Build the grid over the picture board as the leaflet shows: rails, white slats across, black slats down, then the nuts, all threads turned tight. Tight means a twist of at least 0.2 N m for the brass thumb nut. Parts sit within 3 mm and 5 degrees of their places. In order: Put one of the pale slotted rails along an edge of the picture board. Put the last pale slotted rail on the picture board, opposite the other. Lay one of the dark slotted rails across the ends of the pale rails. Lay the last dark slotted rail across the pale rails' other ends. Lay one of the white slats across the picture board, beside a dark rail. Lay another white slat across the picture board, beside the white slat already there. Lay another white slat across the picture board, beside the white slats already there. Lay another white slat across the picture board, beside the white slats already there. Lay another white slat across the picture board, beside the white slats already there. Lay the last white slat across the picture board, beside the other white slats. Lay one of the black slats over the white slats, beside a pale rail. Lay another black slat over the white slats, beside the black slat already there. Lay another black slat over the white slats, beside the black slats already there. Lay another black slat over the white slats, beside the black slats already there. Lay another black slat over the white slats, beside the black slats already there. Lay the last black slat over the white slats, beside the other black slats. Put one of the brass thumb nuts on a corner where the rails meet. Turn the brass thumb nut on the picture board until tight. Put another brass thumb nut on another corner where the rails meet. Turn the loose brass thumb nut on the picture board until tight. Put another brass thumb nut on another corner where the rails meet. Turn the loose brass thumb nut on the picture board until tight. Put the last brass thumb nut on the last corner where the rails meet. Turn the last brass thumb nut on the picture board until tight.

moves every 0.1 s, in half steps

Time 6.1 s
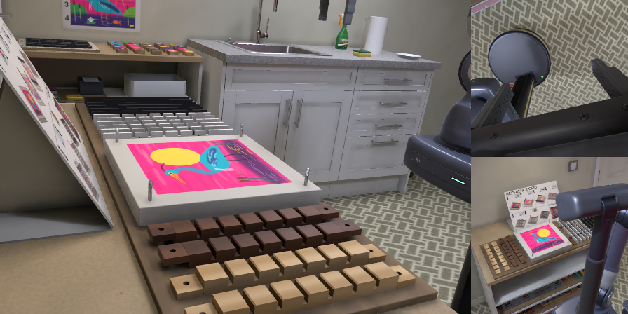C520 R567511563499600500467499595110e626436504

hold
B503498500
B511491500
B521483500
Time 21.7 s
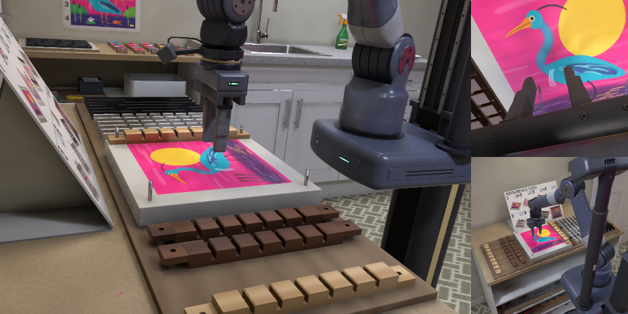C520 R495560428500600500462500592041e546451474

R540498409
R541500406
R539500407500500500500
R539498407
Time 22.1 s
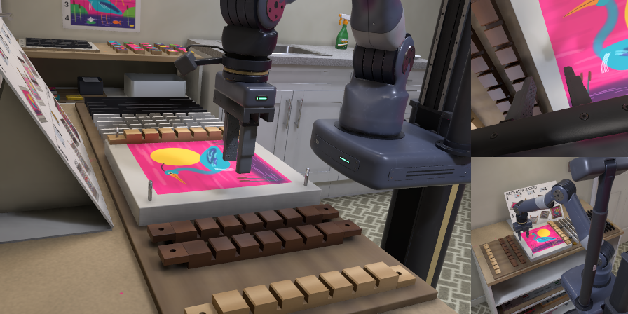C520 R504560407500600500462499592041e549455463

R539498407
R541498406
R541500406
R539500407
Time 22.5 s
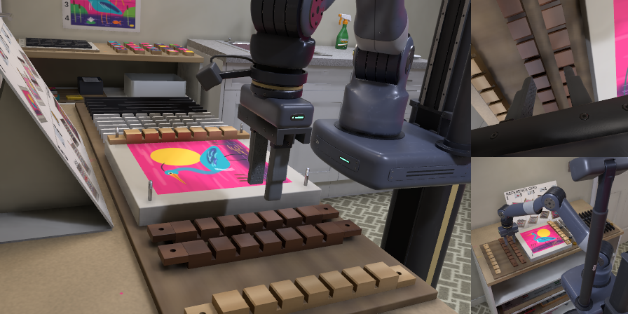C520 R513560386500600501462499592041e552463451

R540500409
R538504411
R538510416
R531518430
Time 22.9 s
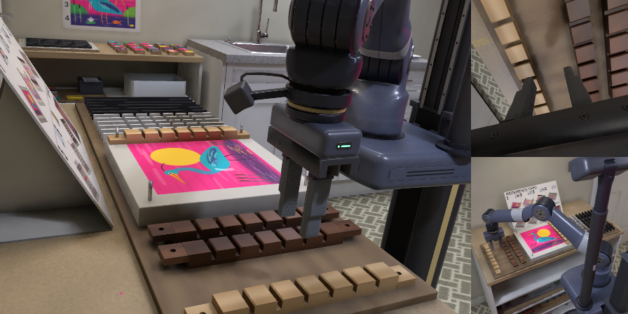C520 R521562366500600501462499592041e555475439

R524524447
R514526471
R507522488
R501512498
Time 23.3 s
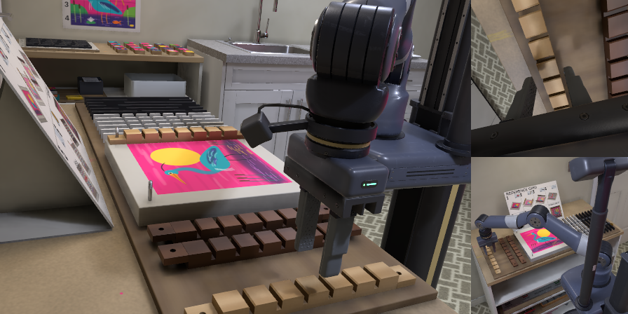C520 R525567358500600500462500592041e556484433

hold
hold
hold
hold
R501508502
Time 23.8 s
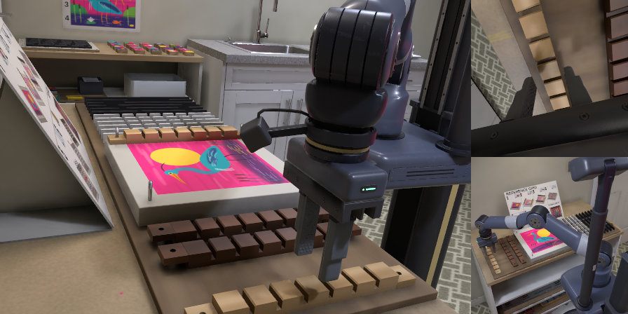C520 R525568358500600500462500592041e556484433

R501518502
R502522501498500501500
R502522501
R501526502
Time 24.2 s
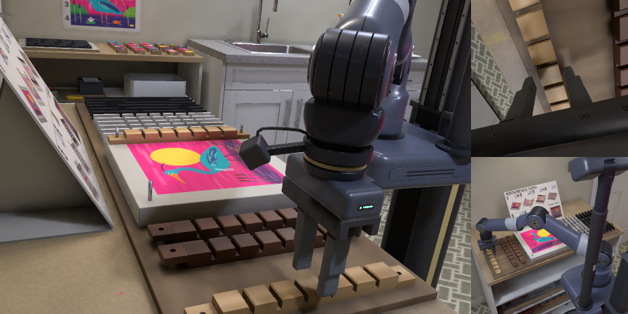C520 R525573358500600499462501592041e555486432

R501530502
R501518502
R501506502
R501500502
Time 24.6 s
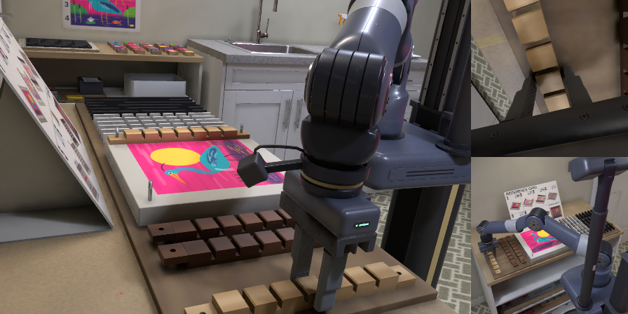C520 R525577357500600499462501592041e555488432

R501500502499500498460
hold
hold
hold
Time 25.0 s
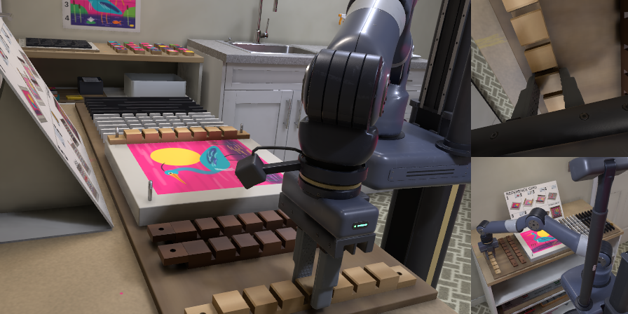C520 R525577357501600499462501592030e555488432

hold
hold
R501472504
R500446506
R494424521
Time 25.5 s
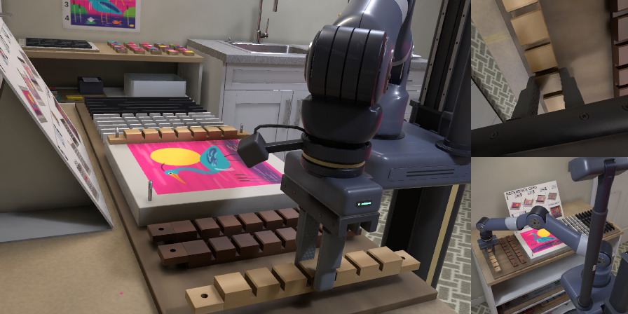C520 R524570358501600499462501592030e555485433

R486418537
R476434561
R468462582
R463482592
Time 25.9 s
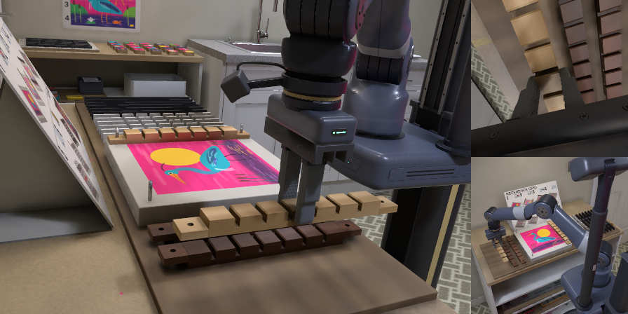C520 R518558373501600499462501592030e554471443

R463494594
R464498596502500501500
R463498594
R464498590
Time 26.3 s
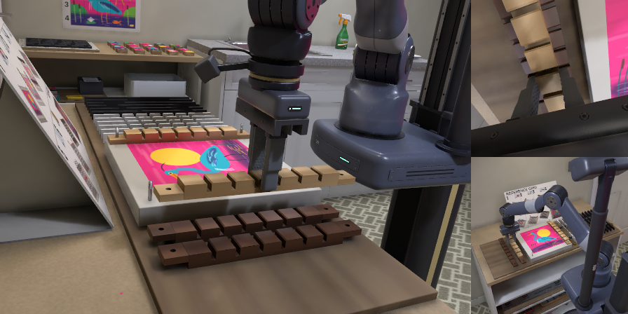C520 R510558393500600500462500592030e552460455

R467498585
R473500571
R478502559
R485504542
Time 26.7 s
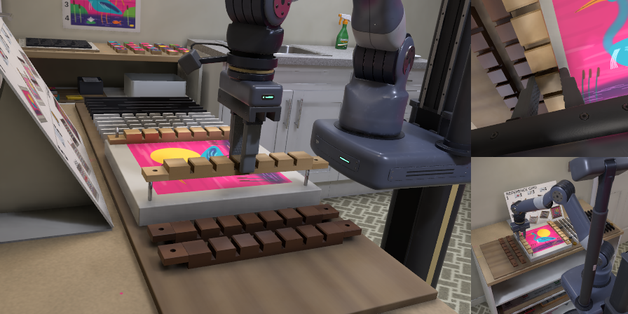C520 R504559407500600500462500592030e550455463

R491504528
R496502514
hold
R501498502
hold
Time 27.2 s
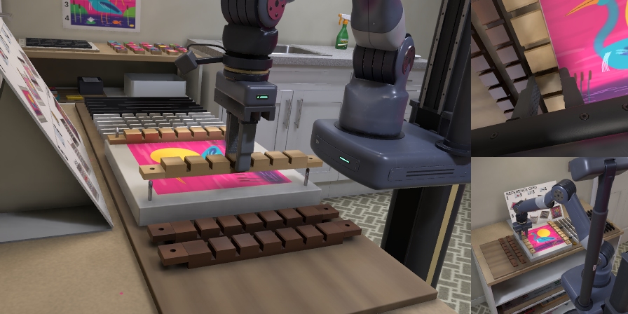C520 R503560410500600500462500592030e549454464

hold
R498500501
R498504501
R498506501498500499500
R501504502
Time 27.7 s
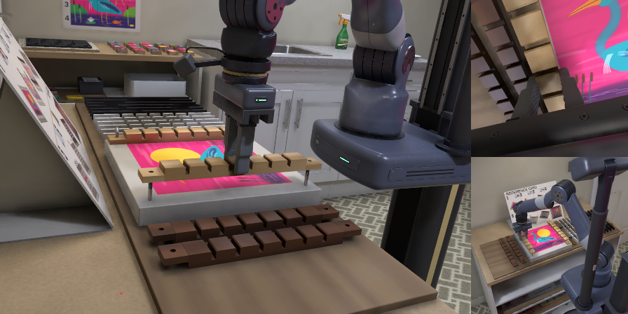C520 R503561409500600499462501592030e548455464

R501508504
R501510502
R501506502
hold
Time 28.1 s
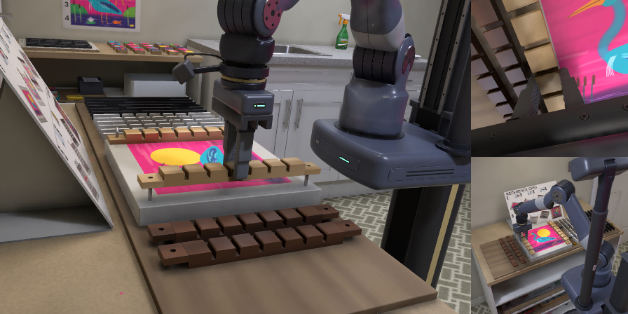C520 R503563409500600499462501592030e548456463

hold
hold
R501510502
R501522502
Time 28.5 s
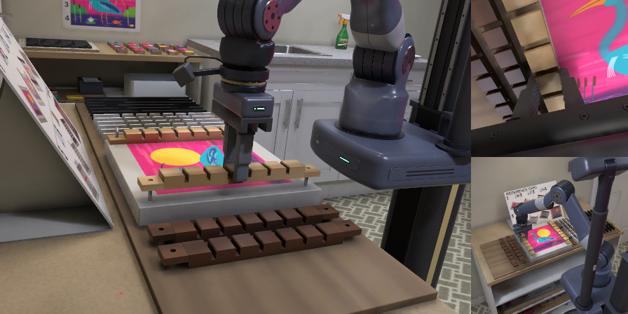C520 R503564409500600499462501592030e547456463

R501524502
R502520501
R502516501
R502516501
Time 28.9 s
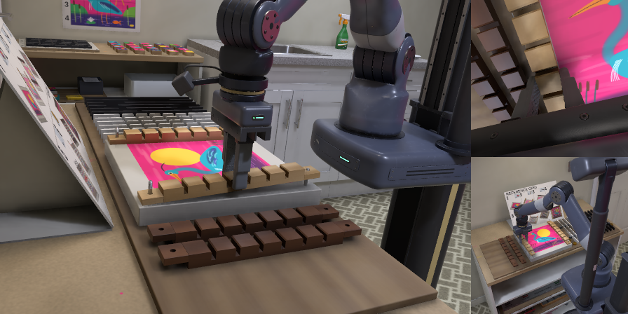C520 R503567409500600499462501592030e546458462

R502518501
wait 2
R501510502
R501502504500500500500
hold
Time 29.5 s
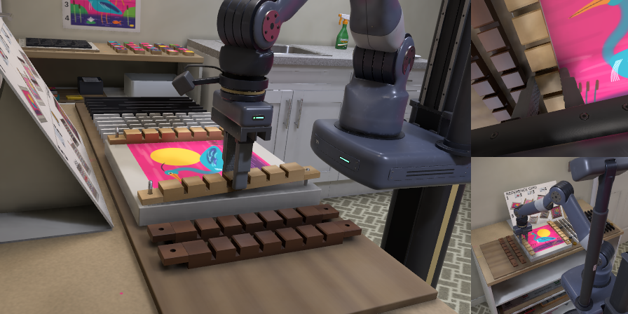C520 R503567409500600499462501592030e547457462

R499502504
hold
R499502502
R502500501
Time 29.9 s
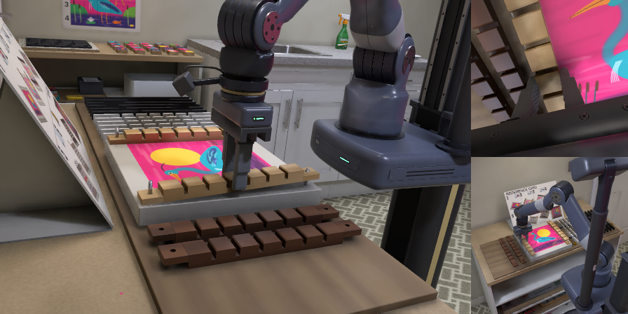C520 R503567409500600499462501592030e547457462

R504502501
R502508501
R502514501
hold
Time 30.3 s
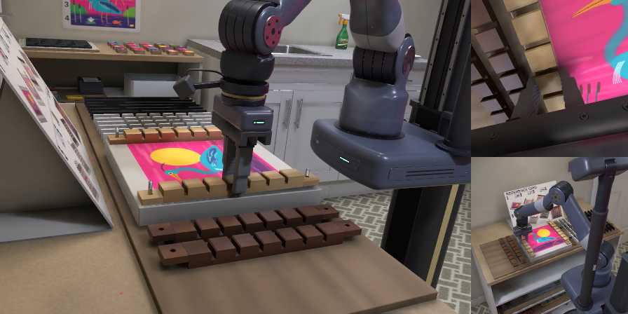C520 R503569409499600499462501592030e546458461

R501504502
hold
hold
R501490502
R501476502
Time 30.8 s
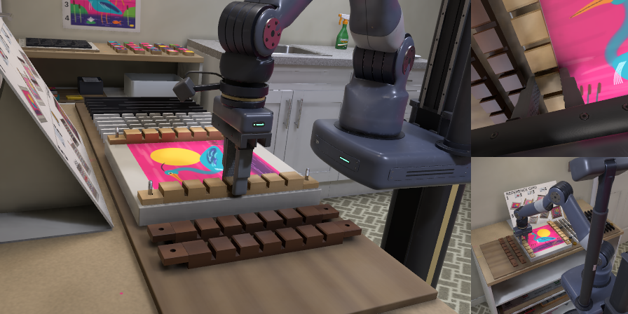C520 R503569409500600499462501592030e546458461

R501468502
R501468502
R501468502
R501470502
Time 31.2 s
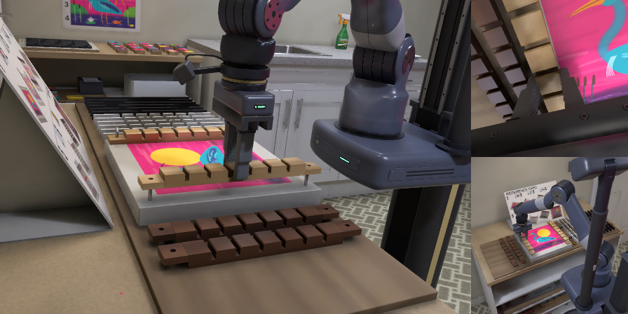C520 R503562409500600499462501592030e548455463

R501482502
hold
hold
hold
R499500504
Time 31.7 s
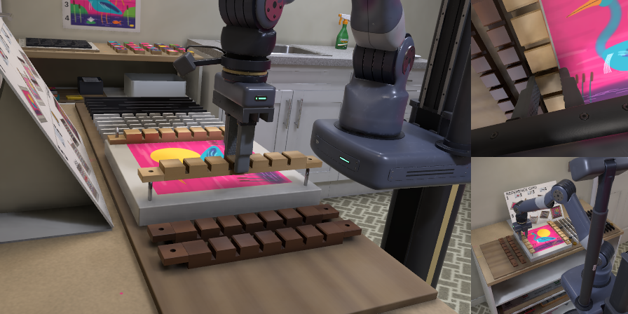C520 R503560409500600499462501592030e549455464

R499502504
R501504502
R501504502
R501506502
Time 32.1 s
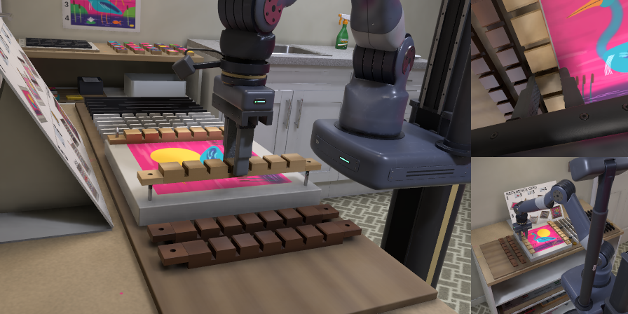C520 R502562409500600499462501592030e548455464

R501510504
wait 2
R501498502
hold
R501500502
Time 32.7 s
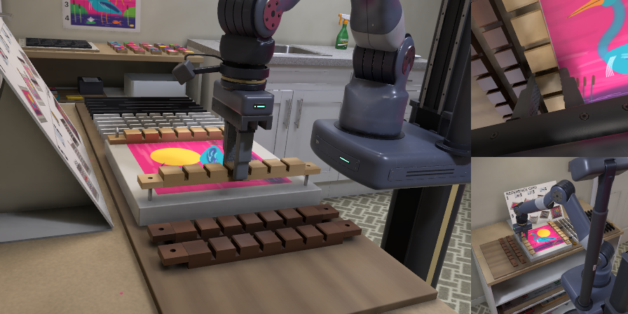C520 R503563409500600499462501592030e548456463

R501510502
R501520502
R502522501
R502520501
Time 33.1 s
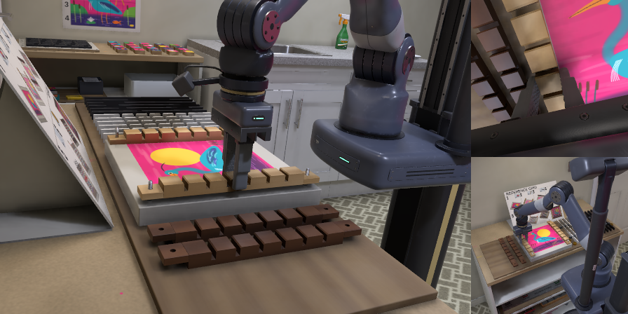C520 R503568409500600499462501592030e547457462

R501514502499500502500
R501510502
R501504502500500500500
R501502502
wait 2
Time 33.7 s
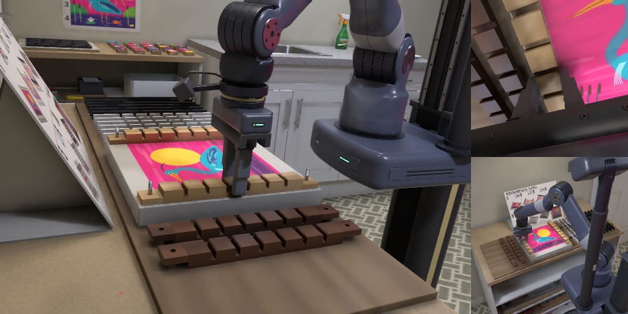C520 R503569409500600499462501592030e546458461

R501502502500500500512
hold
hold
hold
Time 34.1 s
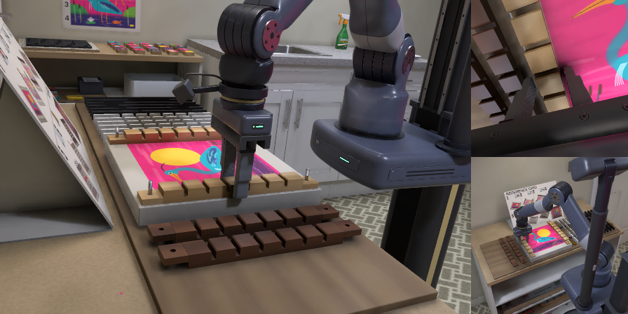C520 R503570409500600499462501592042e546458461

R502484499
R503460497
R511452480
R523460451
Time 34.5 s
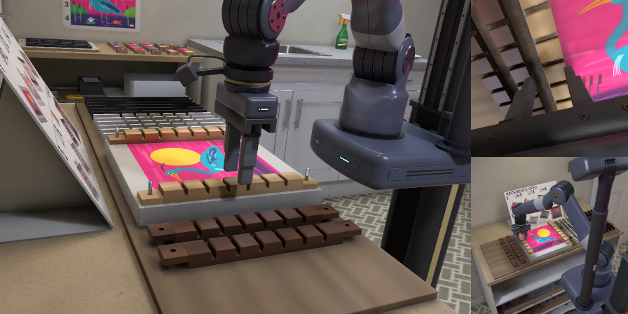C520 R504562405499600499462501592042e548456462

R530484439502500499500
R525514449
R516530468
R507528488
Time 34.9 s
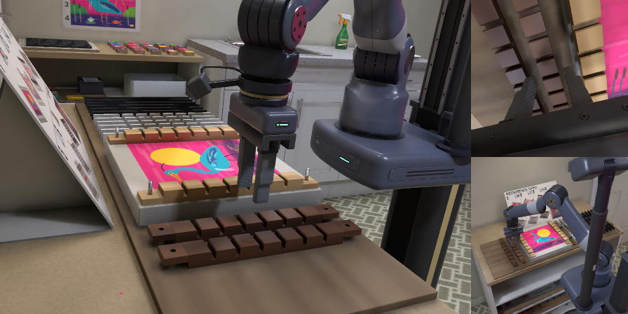C520 R509565396500600500462500592042e550461455

R501520498
hold
hold
hold
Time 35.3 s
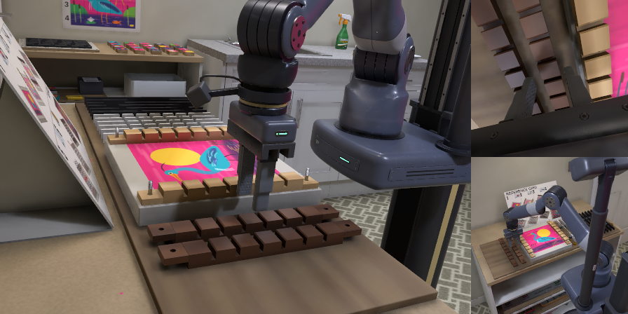C520 R509567395500600500462500592042e549462454

R502510501
R502520501
R502524501
R502522501
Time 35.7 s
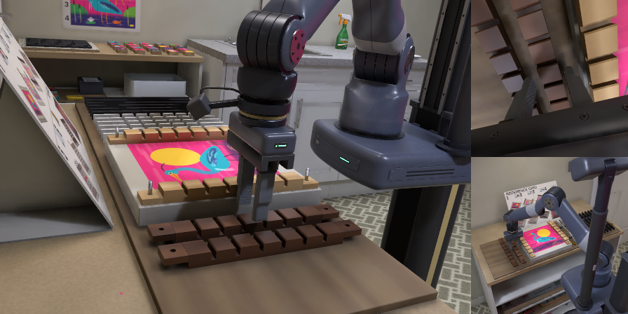C520 R509572395500600500462500592042e548464453

R501526502498500499500
R501528502
R501520502
hold
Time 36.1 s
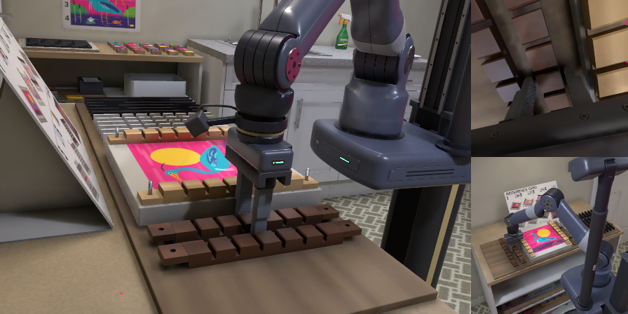C520 R509577395501600499462501592042e547466451

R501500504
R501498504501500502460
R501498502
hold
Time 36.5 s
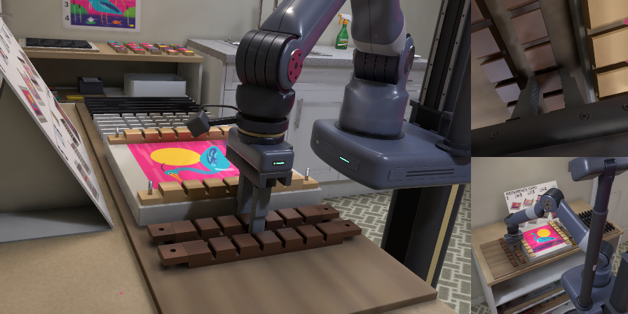C520 R509577395500600499462500592030e547466451

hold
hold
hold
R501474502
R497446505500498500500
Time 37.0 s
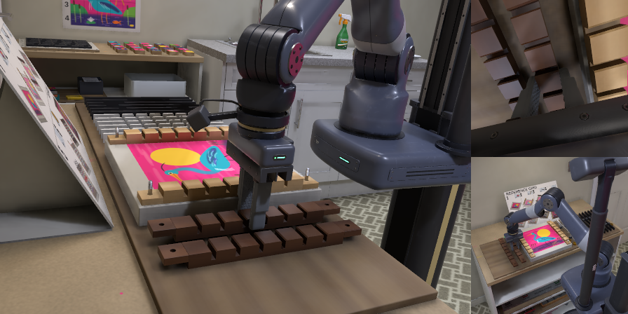C520 R509573395500600499462500592030e548465452

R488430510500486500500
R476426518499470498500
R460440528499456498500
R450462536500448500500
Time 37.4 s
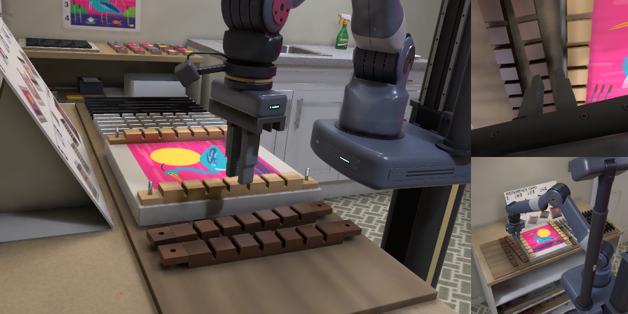C520 R502560399500600499439501579014e548460458

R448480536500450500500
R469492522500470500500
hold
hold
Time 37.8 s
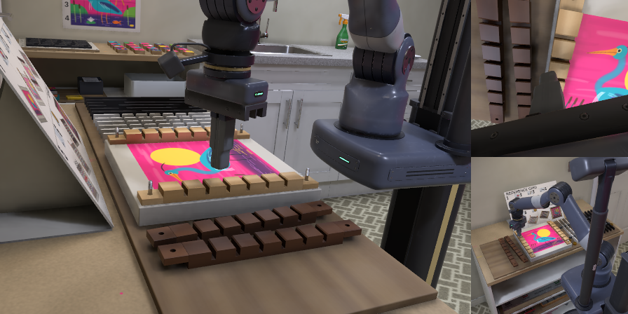C520 R497558403500600499425501567000e545459460

R512500497500508500540
R520502490500516500540
R528506483500524500540
R536510479501528502500
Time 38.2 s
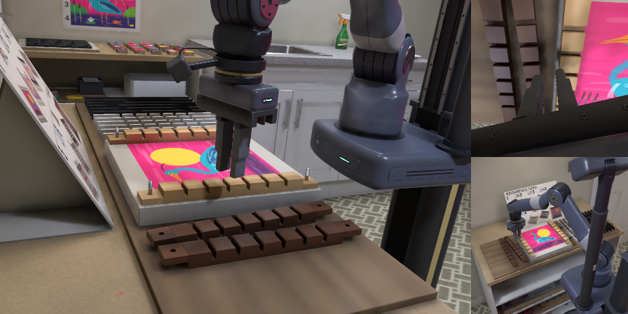C520 R500559400501600499434501575019e547460459

R536514479501528502500
R530518483500528500500
R522520489500524500500
R517520493500516500500
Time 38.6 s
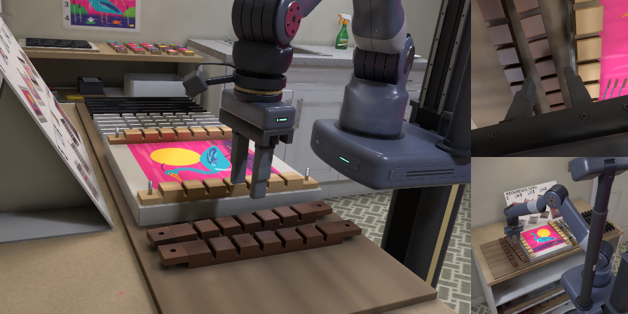C520 R507564396500600500451500587041e549461456

R511520495500510500500
R506518498
R502510501
hold
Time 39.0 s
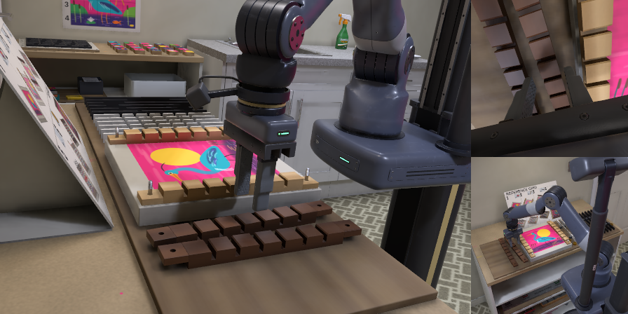C520 R508567395500600500454500589041e549462454

hold
R501510502
R501520502498500501500
R501524502
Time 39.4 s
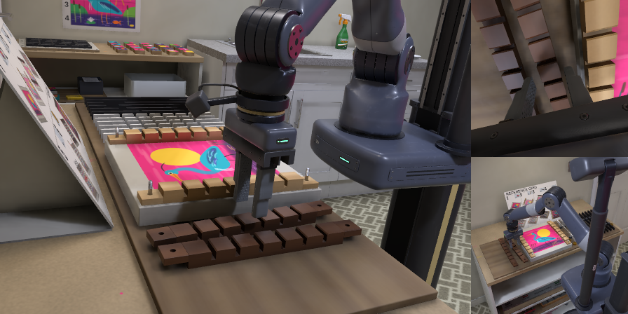C520 R508570395500600500454500589041e548463453

R501522502
R500526500
R501528502
R501518502
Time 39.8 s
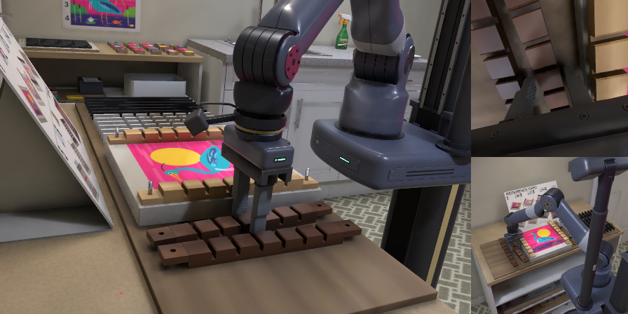C520 R508577395500600500454500589041e547466451

R501508502
hold
hold
R501498502500498500460
hold
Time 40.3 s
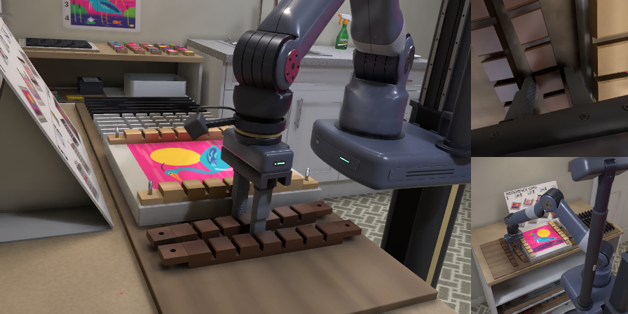C520 R508577395500600500453500589041e547467451

hold
hold
hold
hold
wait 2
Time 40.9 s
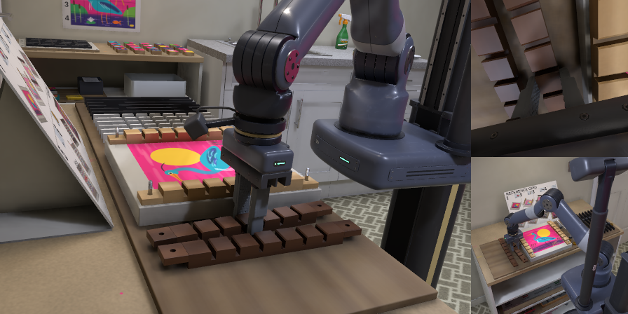C520 R508577395500600500453500588030e547467451

R501472502
R499446504
R490426509498494501500
R480422516500482500500
